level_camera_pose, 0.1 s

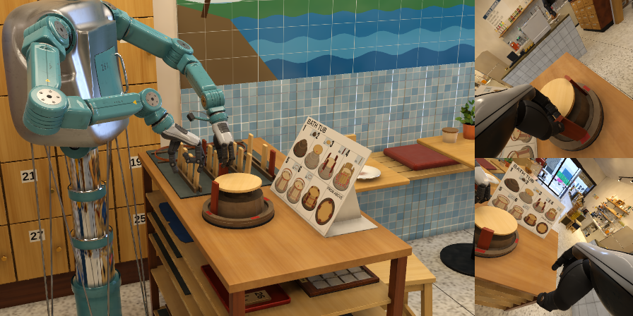R -147 602 1623, 0 100 0, 100 0 2, 34, tips 15 13 124, 16 80 125, 6 44 75. L -57 712 1972, -2 100 4, -49 -5 87, 6, tips 15 -37 124, 21 -57 125, 4 -58 125. Base. Camera 864, 0 33 94, 100 1 0
R463650656500600500600500502034t500500500i500500500m500500500 L486678743498600504451495587006t500500500i500500500m500500500 B500500500

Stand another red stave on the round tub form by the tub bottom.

L487679741498600504452495588000t501486495i500509497m500505498
